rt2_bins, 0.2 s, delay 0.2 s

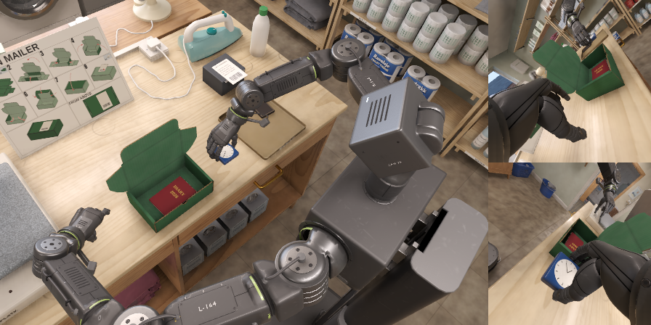R 487 -48 960, 0 -1 -100, 10 100 -1, 57, tips 13 4 105, 18 73 105, 3 74 105, -10 74 102, -23 70 92. L 554 361 977, 22 -25 -94, -30 90 -31, 40, tips 12 -3 105, 13 -75 105, 5 -37 62, -8 -34 55, -18 -33 50. Base. Camera 49 502 1945, 31 -47 -83, -76 -65 9

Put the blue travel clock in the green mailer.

0 136 159 124 128 128 125 120 128 128 128 128 128 128 128 128 128 128 128 128 128 128 128 128 128 128 128 128 128 128 128 128 128 128 128 128 128 128 128 128 128 128 128 128 128 128 128 128
